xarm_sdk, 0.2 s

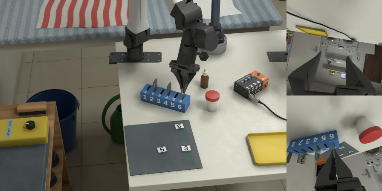R 345 -128 69, 49 -21 -85, 41 91 1, 3. L 351 294 117, 89 -3 -45, 4 100 0, 75. Camera 1563 -203 1031, -78 -4 -63, -3 100 -2
right.set_servo_cartesian([345.2, -128.4, 68.9, 179.0, 32.2, 155.4])
right.set_gripper_position(34)
left.set_servo_cartesian([350.6, 294.0, 116.8, 179.5, 63.4, 177.3])
left.set_gripper_position(850)

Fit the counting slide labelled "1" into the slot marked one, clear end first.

right.set_servo_cartesian([345.9, -128.7, 84.5, 179.8, 31.8, 155.9])
right.set_gripper_position(0)
left.set_servo_cartesian([350.6, 293.9, 116.8, 179.5, 63.4, 177.3])
